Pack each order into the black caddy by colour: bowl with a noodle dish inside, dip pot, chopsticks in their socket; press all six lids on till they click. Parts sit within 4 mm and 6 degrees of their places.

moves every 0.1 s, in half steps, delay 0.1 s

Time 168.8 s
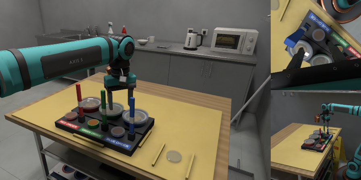C524 R486587408500600501408501460067

R619524541499500502507
R624540530
R627548514
R622550486
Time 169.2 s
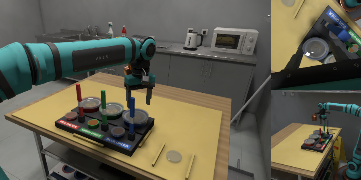C524 R505591415499600500408499460074

R615552461
R601552433
R587552409
R570550393
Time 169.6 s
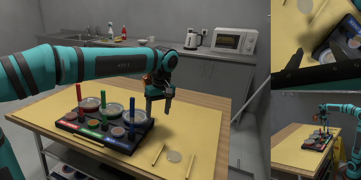C524 R522599410499600500408499460074

R557550383499500497500
R545558387
R537566400
R525570428
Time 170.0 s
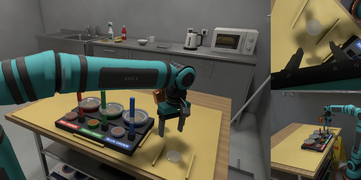C524 R534609391499600501408499460074

R513562455
R503542477
hold
hold
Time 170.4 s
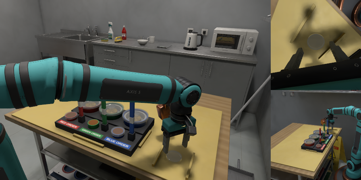C524 R537619383499600500408500460074

hold
hold
hold
hold
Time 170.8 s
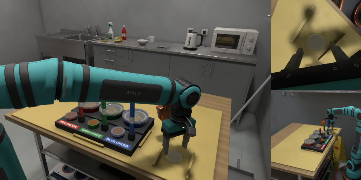C524 R537619383500600500408500460074

R497498501
hold
hold
R496510498
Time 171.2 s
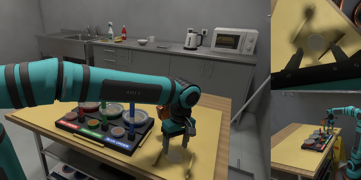C524 R537619383500600500408500460074

R496524498
R496536498
R498540499
R498536499
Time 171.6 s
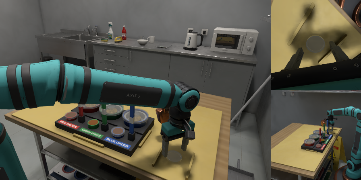C524 R537623383500600500408500460074

R498528499
R498514499
R498506499
hold
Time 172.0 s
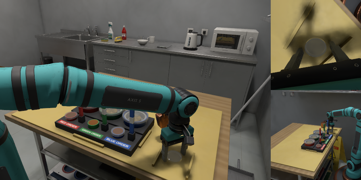C524 R537628383500600500408500460074

R498498499500500500481
hold
hold
hold
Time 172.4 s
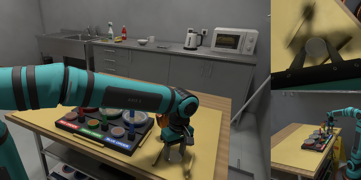C524 R537628383500600500408500460057

hold
hold
R496474498
R496448498
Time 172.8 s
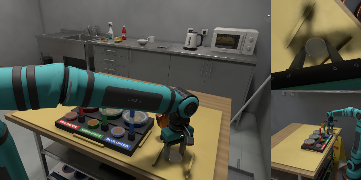C524 R537628383500600500408499460057

R496412498
R495386502
R485370513
R470368528
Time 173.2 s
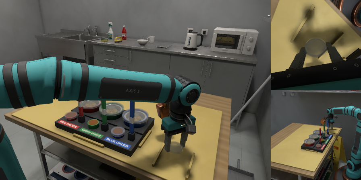C524 R536614384500600500408500460057

R449382547
R430404565
R414432582
R404456593
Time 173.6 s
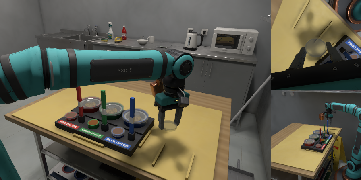C524 R530597390500600500408500460057

R399474600
R398482602
R396486603
R397488601
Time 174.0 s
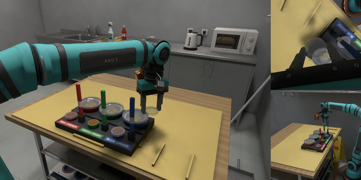C524 R513591408500600499408500460057

R393488599
R392490597
R384490589
R378490577
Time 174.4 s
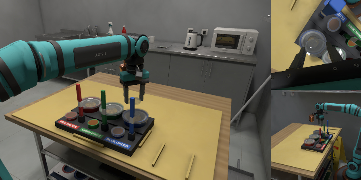C524 R496589424500600499408500460057

R369488558
R365488534
R366490497
R370494462
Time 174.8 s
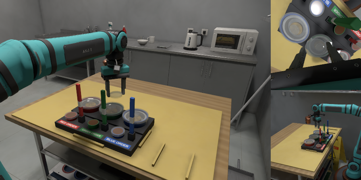C524 R475587433500600499408500460057

R383504437
R400518430
R431546443
R459572464
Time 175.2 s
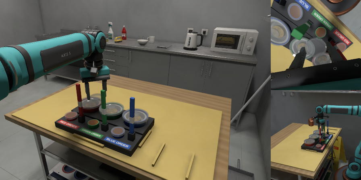C524 R458588426501600500409500460057

R483600484
R494612493
R497604497
R499582497
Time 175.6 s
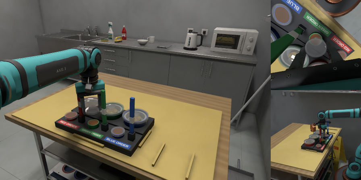C524 R453604422500600500408500460057

R499548497
R499522497
hold
hold
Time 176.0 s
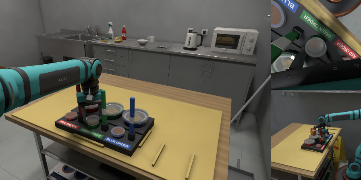C524 R453613422500600500408500460057

hold
hold
hold
hold
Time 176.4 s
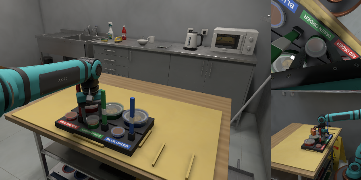C524 R453613422500600500408500460057

R501498498
hold
hold
R499508497
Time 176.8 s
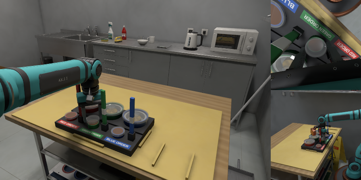C524 R453613422500600500408500460057

R500516496
R500524496
R502522496
R501516498
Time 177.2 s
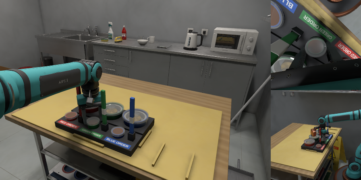C524 R453616421500600500408500460057

R500508500500500500510
hold
hold
R499498497
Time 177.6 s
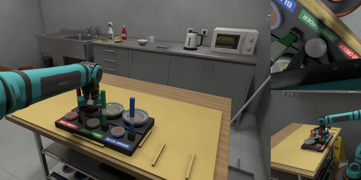C524 R453617421500600500408500460067

R499494497
R500482496
R500470496
R499470497
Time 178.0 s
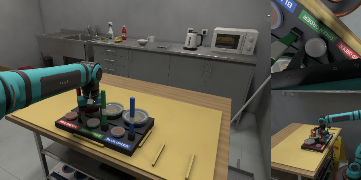C524 R453616421500600500408500460067

hold
hold
hold
R499498497501500498471
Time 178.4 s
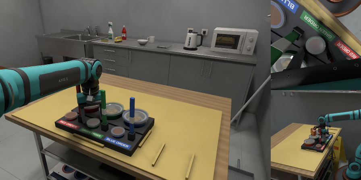C524 R453613421500600500408500460067

hold
hold
hold
R501500498
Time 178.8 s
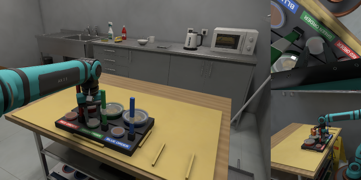C524 R453613421500600500408500460038

R501510498
R501520498
R499530497
R499530497
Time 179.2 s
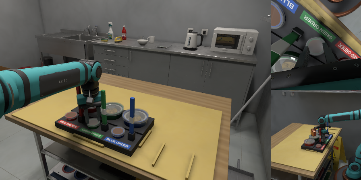C524 R454615421500600500408500460038

R499530497
R499526497
R499514497
R499498497499500502529
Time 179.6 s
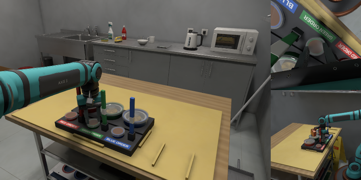C524 R453615421500600501408501460038

R499482497
R499470497
R500468500
R501478498
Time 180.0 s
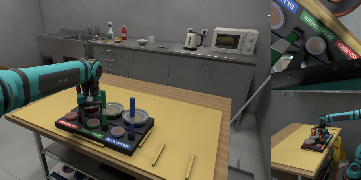C524 R453613421500600500408500460067

hold
R499496497
hold
hold
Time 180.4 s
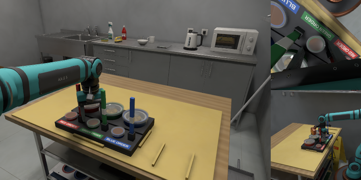C524 R454611421500600500408500460067

hold
hold
R501476498
R501452498
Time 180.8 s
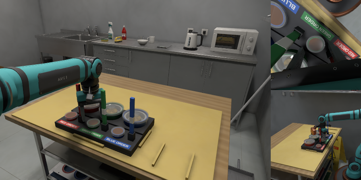C524 R453611421500600500408500460067

R498416499
R498390499
R498370499
R499360497
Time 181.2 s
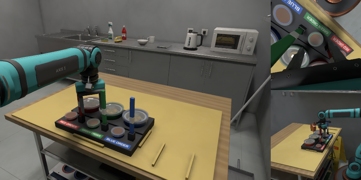C524 R453598421500600500408500460067

R499356497
R499356497
R499360497
R499368497
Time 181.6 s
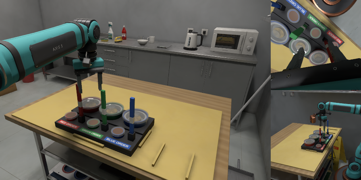C524 R453575421500600500408500460067

R499388497
R501414498
R499448497
R499474497498500499540
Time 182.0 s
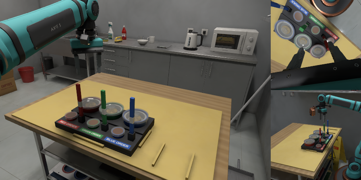C524 R453558421500600500408500460067

R499492497498500499540
R499498497500500500540
R501498498500500500540
R499498497500500500540
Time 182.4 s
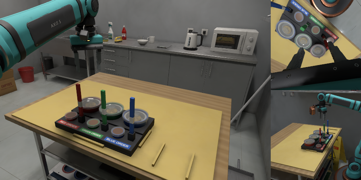C524 R453556421500600500408500460069

R499498497500500500530
hold
hold
hold
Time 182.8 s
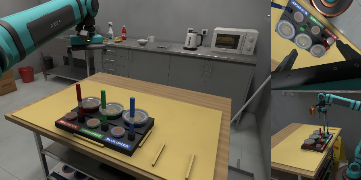C524 R453556421500600500408500460109

hold
hold
hold
hold
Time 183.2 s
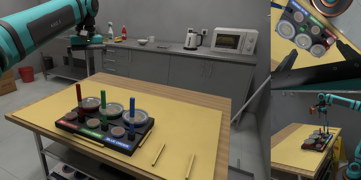C524 R453556421500600500408500460109

hold
hold
hold
hold
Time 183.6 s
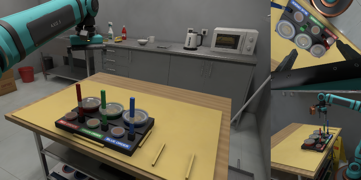C524 R453556421500600500408500460109

hold
hold
hold
hold
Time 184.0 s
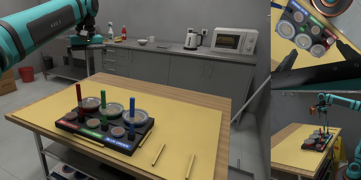C524 R453556421500600500408500460109

hold
hold
hold
hold
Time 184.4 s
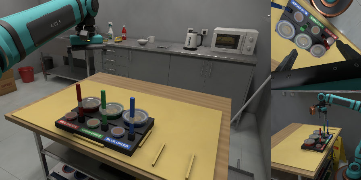C524 R453556421500600500408500460109

done
